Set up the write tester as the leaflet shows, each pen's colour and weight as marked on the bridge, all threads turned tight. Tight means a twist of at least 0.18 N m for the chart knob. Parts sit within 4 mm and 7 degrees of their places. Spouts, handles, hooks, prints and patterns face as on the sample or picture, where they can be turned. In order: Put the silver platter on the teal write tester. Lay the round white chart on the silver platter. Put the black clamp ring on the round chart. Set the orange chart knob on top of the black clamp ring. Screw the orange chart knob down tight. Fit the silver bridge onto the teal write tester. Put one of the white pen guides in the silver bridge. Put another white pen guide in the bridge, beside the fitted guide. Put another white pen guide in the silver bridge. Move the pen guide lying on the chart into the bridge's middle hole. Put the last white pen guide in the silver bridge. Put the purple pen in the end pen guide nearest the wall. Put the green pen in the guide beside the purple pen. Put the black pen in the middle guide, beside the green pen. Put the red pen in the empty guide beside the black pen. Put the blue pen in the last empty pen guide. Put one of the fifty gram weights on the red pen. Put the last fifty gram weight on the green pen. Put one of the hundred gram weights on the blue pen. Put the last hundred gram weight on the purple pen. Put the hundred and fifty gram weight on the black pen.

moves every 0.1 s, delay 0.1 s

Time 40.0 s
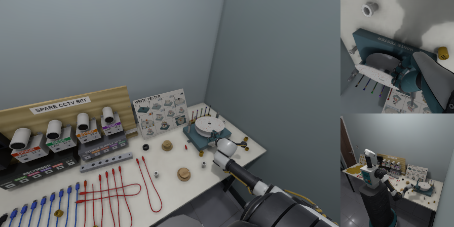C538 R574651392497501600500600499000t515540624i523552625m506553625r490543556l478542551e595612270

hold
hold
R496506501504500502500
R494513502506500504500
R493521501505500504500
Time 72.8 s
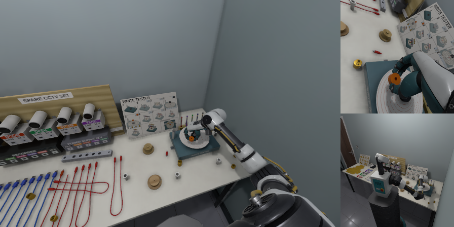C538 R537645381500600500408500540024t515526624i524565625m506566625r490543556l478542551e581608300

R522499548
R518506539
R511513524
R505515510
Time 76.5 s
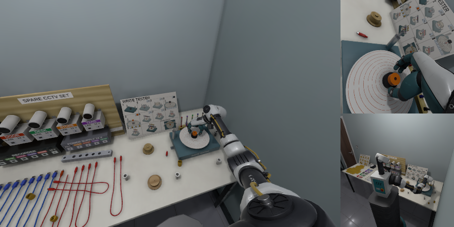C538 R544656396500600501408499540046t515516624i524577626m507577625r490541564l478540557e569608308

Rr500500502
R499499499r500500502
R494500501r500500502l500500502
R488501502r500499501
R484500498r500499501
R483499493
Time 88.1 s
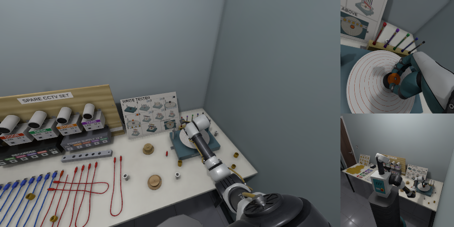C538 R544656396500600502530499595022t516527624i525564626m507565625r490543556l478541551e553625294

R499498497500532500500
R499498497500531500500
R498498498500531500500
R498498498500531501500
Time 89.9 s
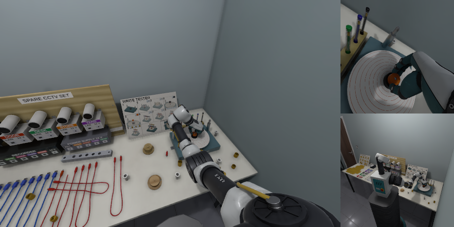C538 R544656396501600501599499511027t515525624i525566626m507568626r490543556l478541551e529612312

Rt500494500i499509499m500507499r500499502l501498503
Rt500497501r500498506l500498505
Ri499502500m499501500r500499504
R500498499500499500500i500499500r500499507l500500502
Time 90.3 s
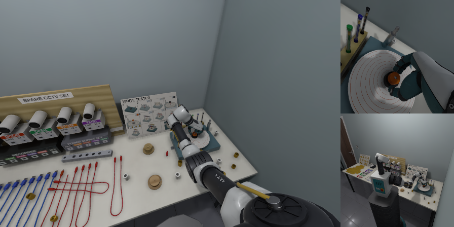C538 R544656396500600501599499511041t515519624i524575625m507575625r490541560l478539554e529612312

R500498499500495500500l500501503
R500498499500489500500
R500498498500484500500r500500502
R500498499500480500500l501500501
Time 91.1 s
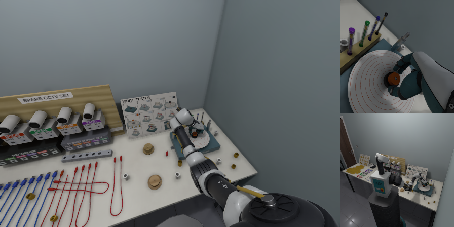C538 R544656396500600501589500546039t515520625i524574625m506574625r490541566l479540558e536620304

R500498499500478500500
R500498499500478500500
R500498499500479500500
R499499498500479500500
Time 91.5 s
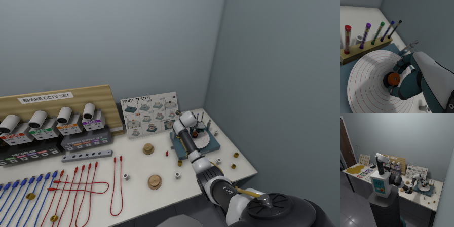C538 R544656396501600500571499570039t515520625i524574625m506574625r490540566l478539559e542623299

R500498499500479500500
R500498499500478500500
R500498499500478499500
R500498498500478499500
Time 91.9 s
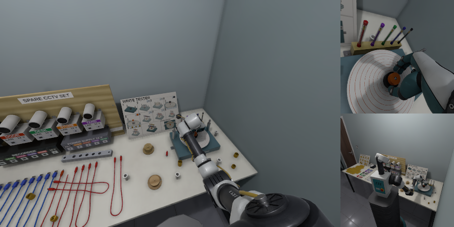C538 R544656396501600500549499587039t515520625i524574625m506574625r490540566l478539559e549625296

R500498499500479500500
R500498499500479500500
R500498499500480500500
R499498498500483500500
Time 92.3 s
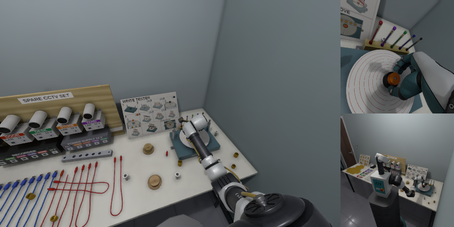C538 R544656396502600500522499597039t515520625i524574625m506574625r490540566l478539559e557624295

R500498499500487500500
R499498499500492500500
R500498499500496500500
hold
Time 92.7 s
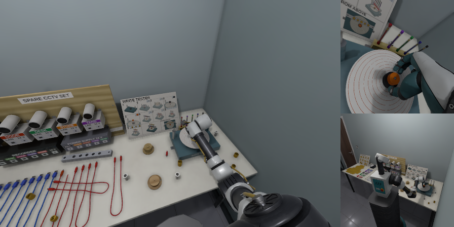C538 R544656396502600500507499600039t515520625i524574625m506574625r490540566l478539559e560623294

hold
Rt500506500i500496500m500495500
hold
Rt500506500i500496500m500495500
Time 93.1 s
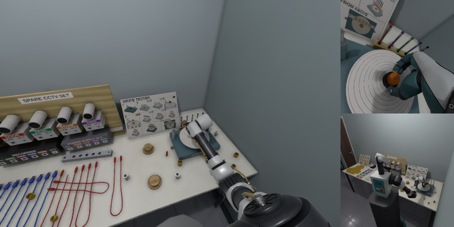C538 R544656396501600500506500600035t515522625i524572625m506571625r490540566l478539559e560623294

Rt500505500i500496500m500495500
Rt500505500i500496500m500495500
Rt499500500i500496500m500495500
Rt500504499i500499500m500498499
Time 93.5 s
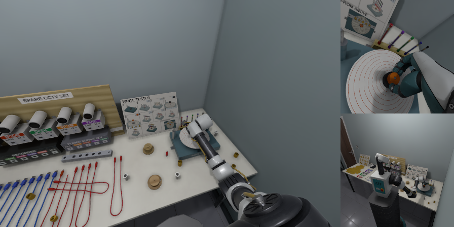C538 R544656396502600500506499600026t515526625i524568625m506566626r490540566l478539559e560623294

Rt501514496i499495499m500494498r500500498l501500499
Rt502524492i499491497m500491495r500500497l501500497
Rt502527490i498489496m500489495
Ri498488496m499488495r500500497l501500497
Rr500500497l501500498
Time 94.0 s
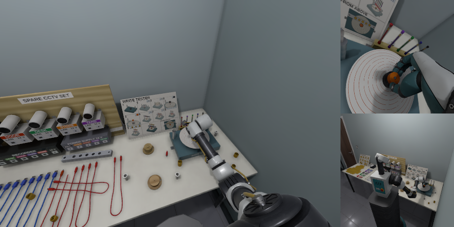C538 R544656396502600500506500600023t515529624i523567625m506565625r490540563l479539556e560623294

Rl500501498
Ri499487497r500500497l500500498
hold
R499498499500501500500r500500497l500501498
R499498499501509500500
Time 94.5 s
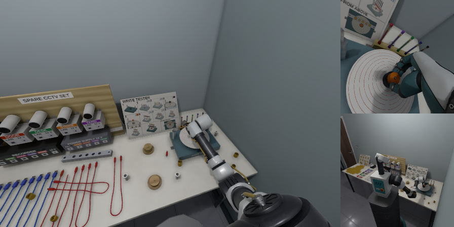C538 R544656396501600500506500600022t515529624i524567625m505565625r490540560l479539554e560623294

R499498499501520500500
R498498500500527500500r499501498l500501499
R499498500500530500500
R499498500500530500500t507525491l500501499
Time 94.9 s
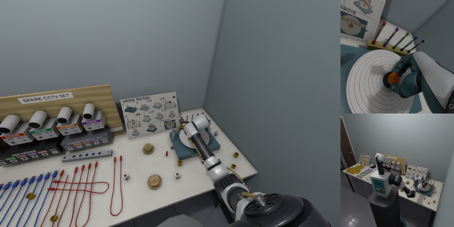C538 R544656396501600500531499595021t512529624i524566625m505565625r490541557l479541552e552625295

R500498499501530500500r500502499
R500498499501530500500
R500498499500530500500t509526491
R499498499500525500500
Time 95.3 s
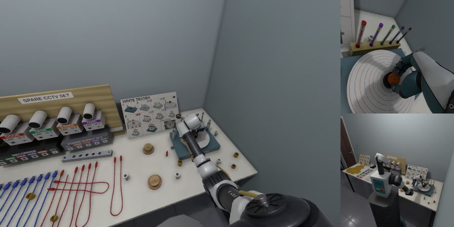C538 R544656396501600501565499576021t511529624i524565625m505565625r490543556l478542551e542623299

R499497499500518499500t511526491
R500497499500513499500
R500497499500511500500
R500498499500510500500t513526491
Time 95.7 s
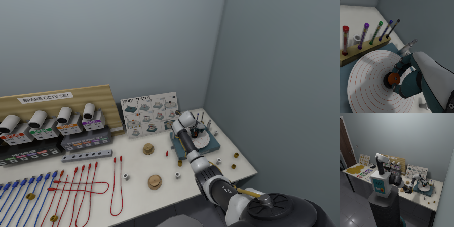C538 R544656396502600501581498559021t510529624i525565625m505565625r490543556l478542551e538621302

R500498499500510500500
R500497499500511500500t515526491
R500497499500511500500
R500498499500497500500
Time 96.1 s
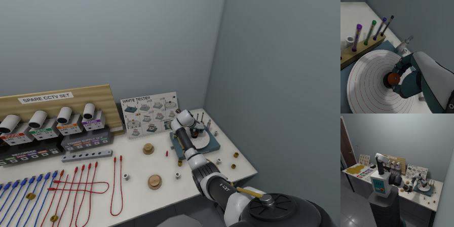C538 R544656396502600500588498548021t510529624i525565625m506565625r490543556l478542551e535619305

Rt516527490i497489496
hold
hold
hold
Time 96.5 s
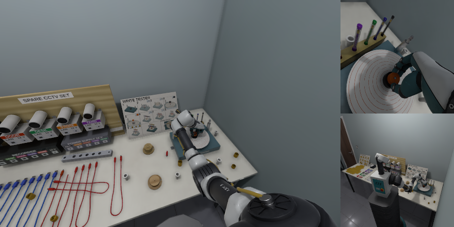C538 R544657396502600500585499552021t512529624i524565625m505564625r490543556l478542551e536620304

Rt510518495i498492498m500493498
Rt503504499i500498499m500498499
Rt500498500i500502500m500501500
Rt500497500i500504500m500504500
Rt501493500i500507500m500507500r500500501l500500501
Rt504492500i500507500m500508500r500499502l501498503
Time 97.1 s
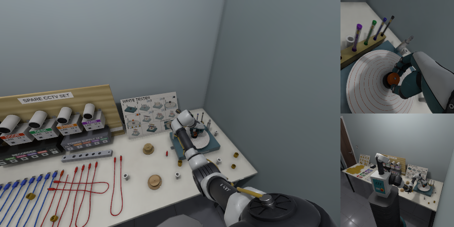C538 R544656396502600500586498552028t511525624i524568625m505567625r490543556l478542551e536620304

Ri500504500r500498506l501498505
Rt503498500m501503500r500499504l500499503
Rl500499502
Rr500500502l500500502
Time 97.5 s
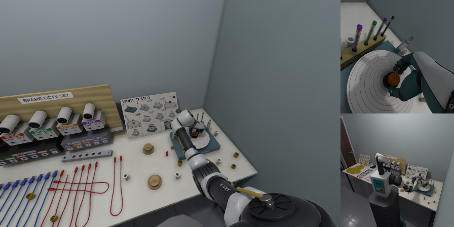C538 R544656396502600500586498551040t515519624i524573625m506574625r490541561l478540556e536620304

hold
Rr500500502
R499495498t500498500i499503500m500503500r500500502l500500502
R499486498500499500500r500500502
R497477497501496499500r500500502
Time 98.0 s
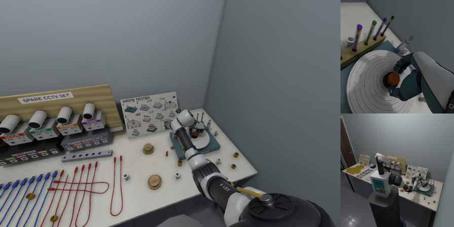C538 R544655396501600500586499552043t515518624i524576625m506576625r490541564l478540558e536620304

R493468494502490499500l501500501
R486466488502485499500r500499501
R478469482502482499500
R473475479502481498500
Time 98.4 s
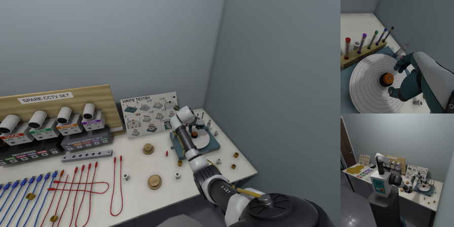C538 R539644392503600503576496565044t515517624i523576625m506577625r490540566l479539559e537623300

R472480479502483498500
R476483482502485499500
R483488486502489499500
R489491491501493500500
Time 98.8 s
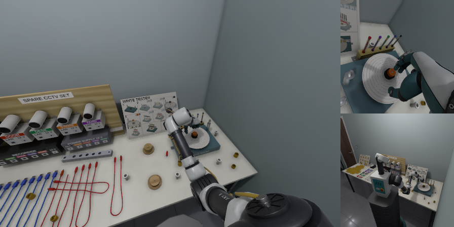C538 R531637386504600507561492579044t515517624i523576625m506577625r490540566l479539559e534627294

R494495495
R497497497500499500500
hold
hold
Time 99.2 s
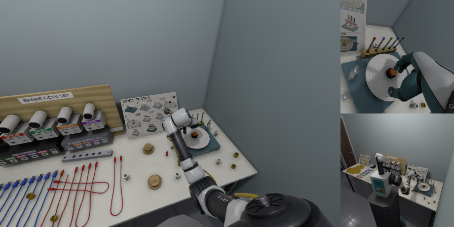C538 R529637385504600507558492581044t515517624i523576625m506577625r490540566l479539559e533627293

hold
hold
hold
R499498500
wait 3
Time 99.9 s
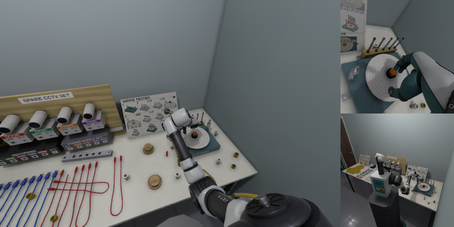C538 R529637385504600507558492581044t515517624i523576625m506577625r490540566l479539559e533627293

B500501501
B502507504
B505516509
R497498498 B508527515
B510537521
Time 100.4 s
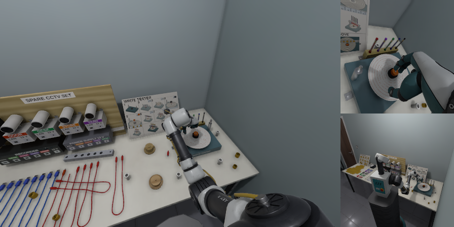C538 R528637385503600507558492581044t515517624i523576625m506577625r490540566l479539559e528627293

B512547526
B514555530
B515561534
B516565537
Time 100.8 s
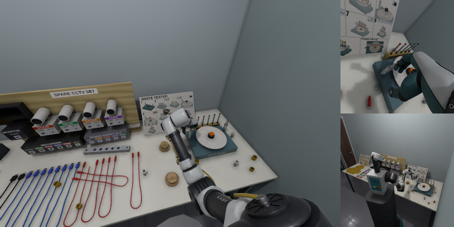C538 R528636385504600507558492581044t515517624i523576625m506577625r490540566l479539559e527627292

B517568538
B518570539
B517570539
B516566538
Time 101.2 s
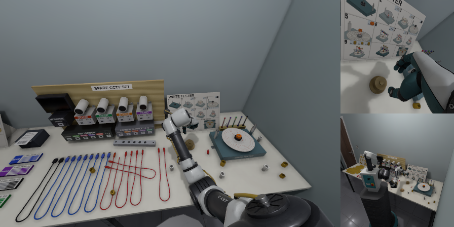C538 R529637385504600507558492581044t515517624i523576625m506577625r490540566l479539559e528627292

B516562535
B515557532
B513550528
B510541523
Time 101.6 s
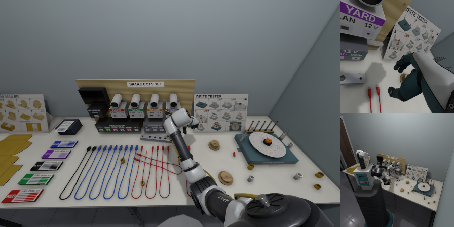C538 R530637385504600507558492581044t515517624i523576625m506577625r490540566l479539559e531627293

B508532518
B506522512
B503511506
hold
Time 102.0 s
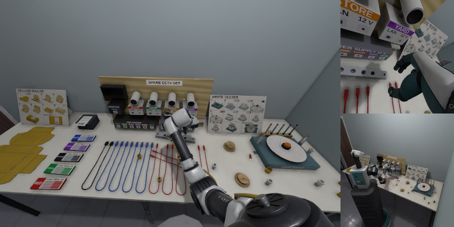C538 R530636385504600507558492581044t515517624i523576625m506577625r490540566l479539559e535627293

hold
hold
hold
hold
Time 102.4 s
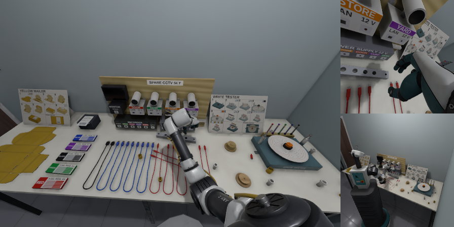C538 R529637385504600507558492581044t515517624i523576625m506577625r490540566l479539559e532627293

hold
hold
hold
R495507505501497500500
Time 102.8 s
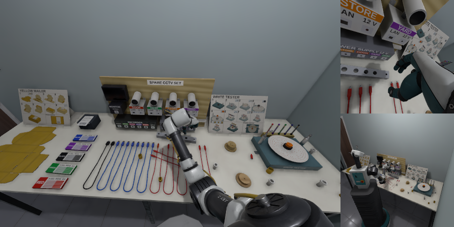C538 R529637385504600507558492581044t515517624i523576625m506577625r490540566l479539559e533627293

R488517512501493499500
R480530521501488499500
R476536527502484499500
R473542530503482499500
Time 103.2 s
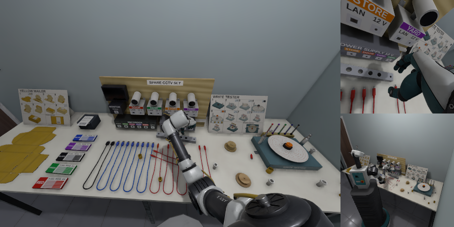C538 R524644391504600508550491586044t515517624i523576625m506577625r490540566l479539559e530627293

R473544530503482499500
R477543525503484499500
R483540518503486499500
R490533510502489499500
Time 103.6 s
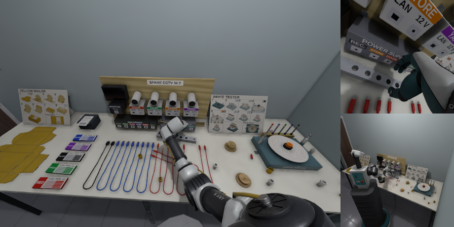C538 R515662402503599512529488595044t515517624i523576625m506577625r490540566l479539559e527625296

R496523504502492500500
R499512500
hold
hold
